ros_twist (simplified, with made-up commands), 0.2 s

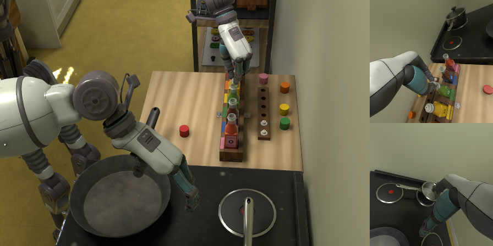R 805 -245 325, 0 0 -100, 100 0 0, 119, tips 21 -14 152, 30 130 154, 6 130 155. L 686 275 204, 0 0 -100, -93 38 0, 0, tips 22 -44 153, 24 -71 156, 9 -55 80. Base. Camera 1191 -673 1084, -42 56 -71, 83 55 -5

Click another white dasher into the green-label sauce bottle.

right_twist: {linear: {x: 0.000, y: 0.000, z: 0.000}, angular: {x: 0.00, y: 0.00, z: 0.00}}
right_gripper: {position: 0.119}
right_thumb: {thumb_x: 0.000, thumb_y: 0.000, thumb_z: 0.000}
right_index: {index_x: 0.000, index_y: 0.000, index_z: 0.000}
right_middle: {middle_x: 0.000, middle_y: 0.000, middle_z: 0.000}
left_twist: {linear: {x: -0.002, y: -0.001, z: 0.003}, angular: {x: 0.00, y: 0.00, z: 0.00}}
left_gripper: {position: 0.000}
left_thumb: {thumb_x: 0.000, thumb_y: 0.000, thumb_z: 0.000}
left_index: {index_x: 0.000, index_y: 0.000, index_z: 0.000}
left_middle: {middle_x: 0.000, middle_y: 0.000, middle_z: 0.000}
cmd_vel: {linear: {x: 0.000, y: 0.000}, angular: {z: 0.00}}
